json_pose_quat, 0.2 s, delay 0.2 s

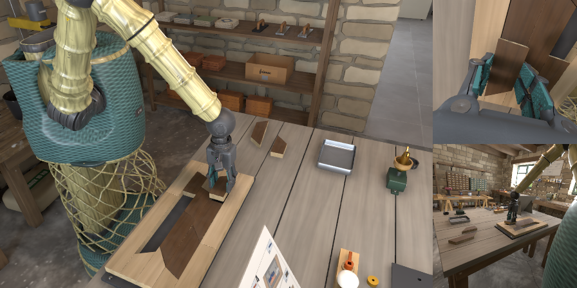R 634 -284 80, 1 1 -100, -99 14 -1, 48. Camera 841 -1050 800, -23 78 -58, 96 27 -1
{"arm": {"position": [0.634, -0.284, 0.080], "rotation": [0.007, -0.656, 0.754, 0.000], "gripper": 0.048}}

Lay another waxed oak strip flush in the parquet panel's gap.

{"arm": {"position": [0.634, -0.284, 0.076], "rotation": [0.007, -0.656, 0.755, -0.002], "gripper": 0.037}}
